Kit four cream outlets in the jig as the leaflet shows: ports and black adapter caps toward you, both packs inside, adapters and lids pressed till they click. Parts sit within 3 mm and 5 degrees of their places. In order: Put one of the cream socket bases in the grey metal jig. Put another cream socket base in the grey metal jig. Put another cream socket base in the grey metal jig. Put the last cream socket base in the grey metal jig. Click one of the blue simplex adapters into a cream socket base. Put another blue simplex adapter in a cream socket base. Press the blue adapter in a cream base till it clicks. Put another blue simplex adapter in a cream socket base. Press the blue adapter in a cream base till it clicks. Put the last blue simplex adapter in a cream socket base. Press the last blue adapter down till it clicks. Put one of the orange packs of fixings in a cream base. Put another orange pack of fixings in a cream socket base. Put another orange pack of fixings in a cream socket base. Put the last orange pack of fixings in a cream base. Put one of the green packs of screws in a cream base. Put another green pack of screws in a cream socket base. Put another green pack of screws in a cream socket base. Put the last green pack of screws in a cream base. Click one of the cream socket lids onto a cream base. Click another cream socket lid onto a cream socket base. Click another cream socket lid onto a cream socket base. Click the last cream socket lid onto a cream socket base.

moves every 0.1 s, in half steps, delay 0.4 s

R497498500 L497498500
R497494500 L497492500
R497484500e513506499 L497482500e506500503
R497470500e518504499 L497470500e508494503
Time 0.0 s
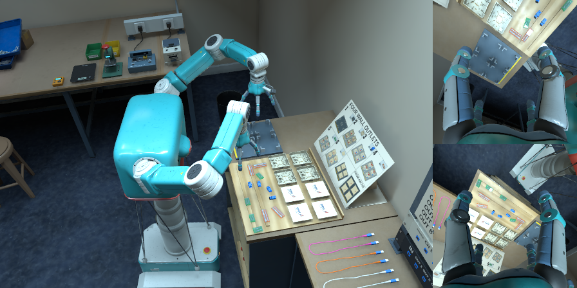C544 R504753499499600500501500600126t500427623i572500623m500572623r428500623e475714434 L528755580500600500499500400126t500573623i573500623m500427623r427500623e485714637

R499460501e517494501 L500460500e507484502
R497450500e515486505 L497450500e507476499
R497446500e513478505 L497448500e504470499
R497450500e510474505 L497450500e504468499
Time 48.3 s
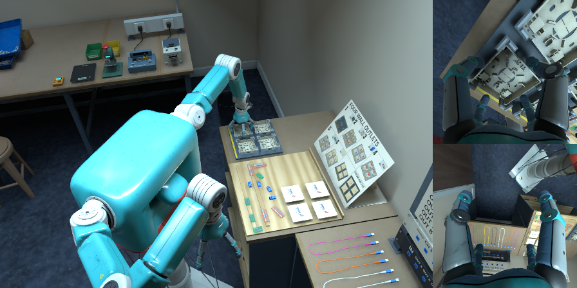C544 R483714379499600500546500589126t500427623i572500623m500572623r428500623e437693333 L512825619500600500599500516091t500552623i552500623m500448623r448500623e495707588

Li501500500r499500500
Lt500503501i507500500m500497501r493500500
Lt500510501i520500498m500490501r480500498
Lt500514501i530500494m500484501r471500494
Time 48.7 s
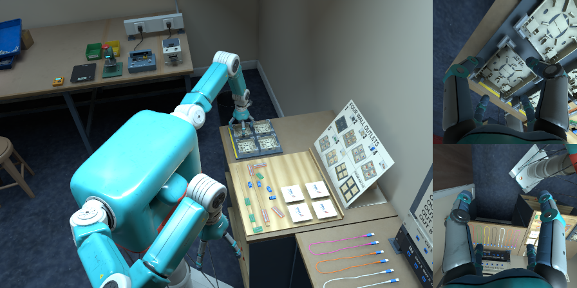C544 R483714379499600500546500589126t500427623i572500623m500572623r428500623e437693333 L512823619500600500599500516091t500552623i552500623m500448623r448500623e495706588

Lt500516499i536500486m500483499r465500486
Lt500511499i525500488r475500488
Lt500506499i514500491r485500491
Li506500496
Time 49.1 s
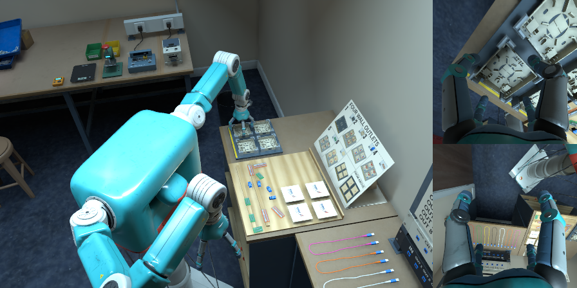C544 R483714379499600500546500589126t500427623i572500623m500572623r428500623e437693333 L512823619500600500599500516104t500559624i564500623m500442624r436500623e495706588

Lr497500497
Lt500500499i503500497m500499499r496500496
Lt500493502i502500497m500508502
Lt500487505i502500497m500509503
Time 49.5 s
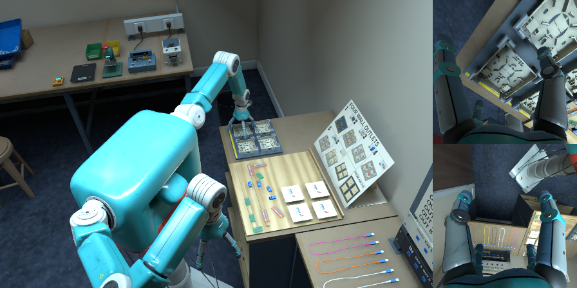C544 R483714379499600500546500589126t500427623i572500623m500572623r428500623e437693333 L512823619500600500599500516126t500573623i594500610m500428623r406500610e495706588

Lt500487504i502500498m500509503
Lt500487503m500509502
Lt500487503i502500498m500509502
Lt500487502i501500499m500509502
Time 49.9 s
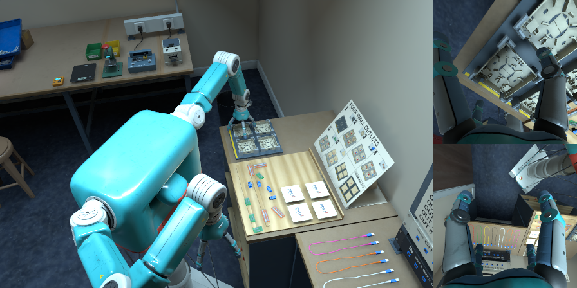C544 R483714379499600500546500589126t500427623i572500623m500572623r428500623e437693333 L512823619500600500599500516120t500567625i596500608m500433624r403500607e495706588

Lt500486501m500509501
Lt500486500m500509501
Lt500486500m500509501
Lt500487499m500509501
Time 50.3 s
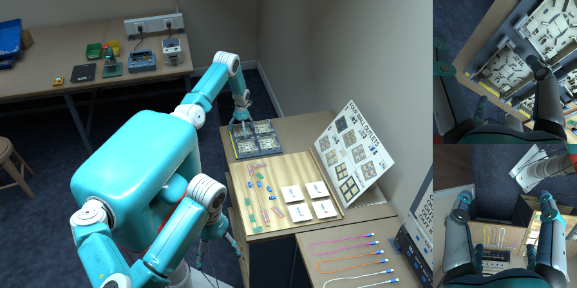C544 R483714379499600500546500589126t500427623i572500623m500572623r428500623e437693333 L512823619500600500599500516097t500552629i597500607m500442627r403500607e495706588

Lt500489498m500509500
Lt500492498m500509500
L500496500t500494498m500509500
L500482500t500495497m500509499
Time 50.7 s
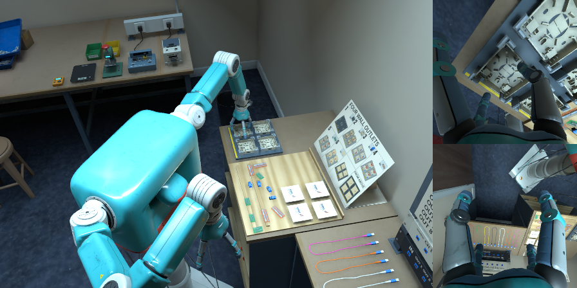C544 R483714379499600500546500589126t500427623i572500623m500572623r428500623e437693333 L512823619500600500599500516070t500535629i597500607m500452628r403500607e495706588

L502470496500502500500t500495497m500509499
L507478475500516500500t500495497m500509499
L512490448500534500500m500509498
L521498425500552500500m500508498
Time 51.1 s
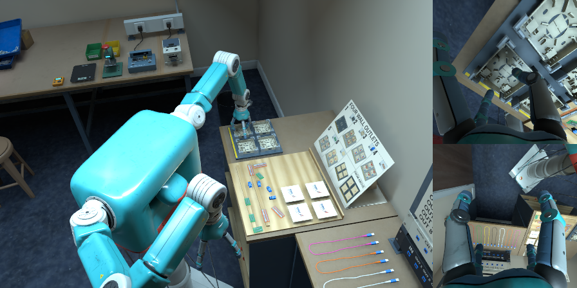C544 R483714379499600500546500589126t500427623i572500623m500572623r428500623e437693333 L512822619500600500599500516046t500523626i597500607m500464628r403500607e495705588

L523498412500568500500m500508498
L523498409500574500500m500507498
L524498411499572501500m500505498
L524498408499574501500
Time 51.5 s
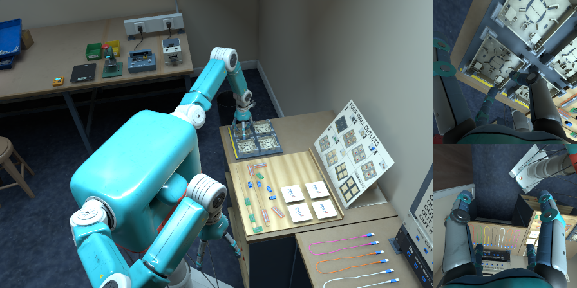C544 R483714379499600500546500589126t500427623i572500623m500572623r428500623e437693333 L514819608500600501600500492031t500519624i597500607m500474626r403500607e493700587

L523498406501576501500m500502499
L524498405501578501500
L524498408501576501500
L523498409501576501500
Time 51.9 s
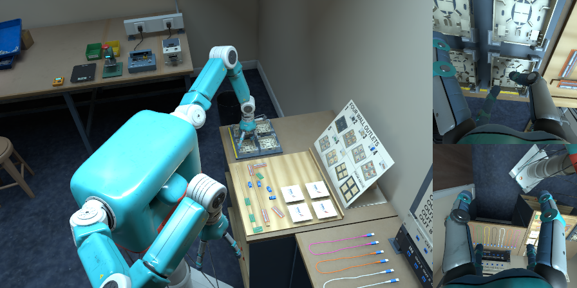C544 R483714379499600500546500589126t500427623i572500623m500572623r428500623e437693333 L520819588500600501580501440025t500519623i597500607m500480624r403500607e493699587

L523500406500576503500
L524500405500576503500
L524498408500576503500
L524498408500576503500
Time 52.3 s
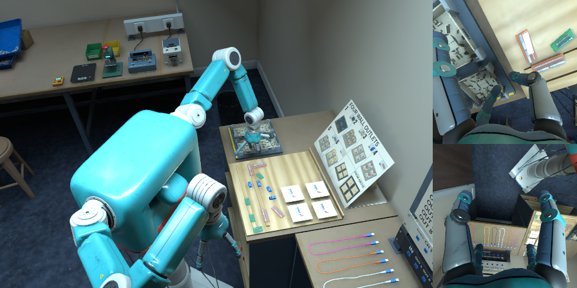C544 R483714379499600500546500589126t500427623i572500623m500572623r428500623e437693333 L525819568499600503534503406024t500518623i597500607m500481624r403500607e497702586

L523498406501574504500e550538468
L523498406501574504500
L524498408501576504500
L519502417500574506500
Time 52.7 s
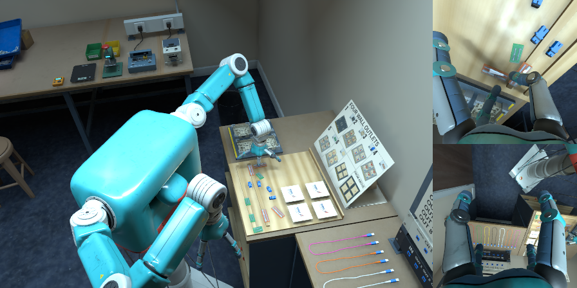C544 R483714379499600500546500589126t500427623i572500623m500572623r428500623e437693333 L530819549499600504483504402024t500518623i597500607m500481624r403500607e503708583

L518504427500574506500
L514510447501560504500
L507516464500544503500
L502510482500524503500
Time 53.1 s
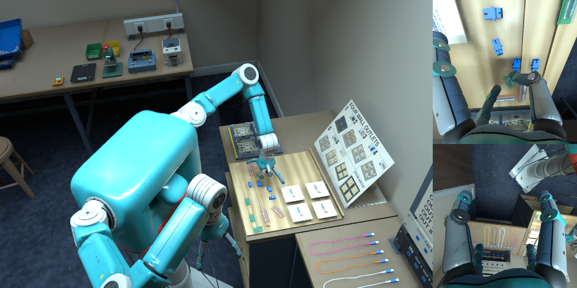C544 R483714379499600500546500589126t500427623i572500623m500572623r428500623e437693333 L536820527497600506427503432024t500518623i597500607m500481624r403500607e516719573

L500502494500508500500
hold
hold
hold
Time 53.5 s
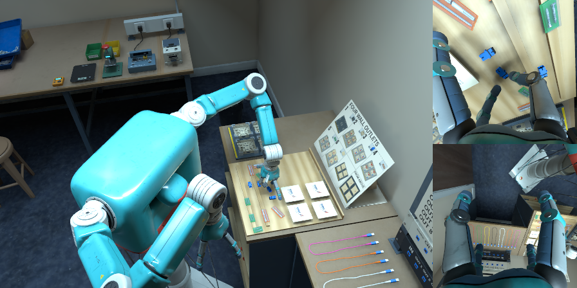C544 R483714379499600500546500589126t500427623i572500623m500572623r428500623e437693333 L538823518497600508408500460024t500518623i597500607m500481624r403500607e521723567

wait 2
L500496503
hold
L499498501
hold
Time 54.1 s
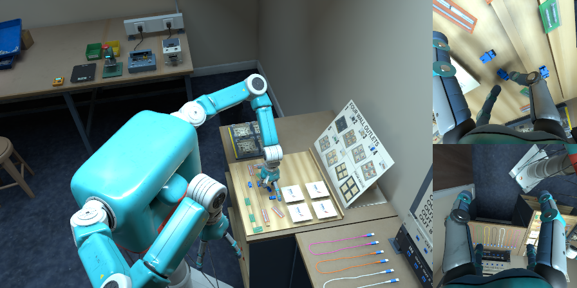C544 R483714379499600500546500589126t500427623i572500623m500572623r428500623e437693333 L538823518497600508408501461024t500518623i597500607m500481624r403500607e522724567

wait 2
Le491518508
Le482528519
L499498501e481534517
Le481536515
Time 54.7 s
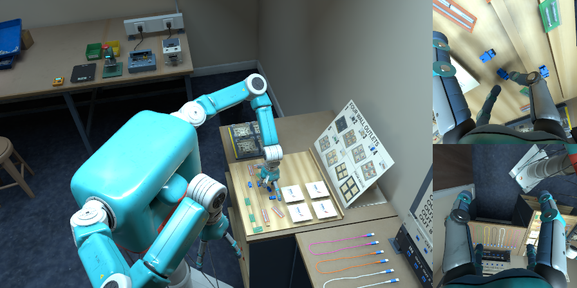C544 R483714379499600500546500589126t500427623i572500623m500572623r428500623e437693333 L538823518497600508408501461024t500518623i597500607m500481624r403500607e522724567

Le479534516
Le478536515
Le477540513
Le475542512
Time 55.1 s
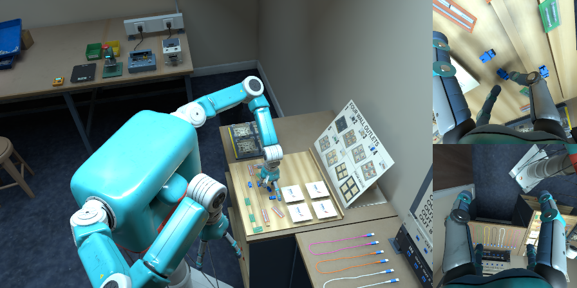C544 R483714379499600500546500589126t500427623i572500623m500572623r428500623e437693333 L538823518497600508408501461024t500518623i597500607m500481624r403500607e519729570

Le474544510
Le473546509
Le470550506
Le469554501
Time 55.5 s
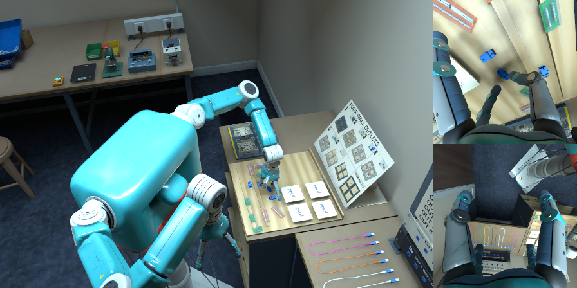C544 R483714379499600500546500589126t500427623i572500623m500572623r428500623e437693333 L538823518497600508408501461024t500518623i597500607m500481624r403500607e514737573

L500498500e467554500
Le466556496
Le471548494
L499498501
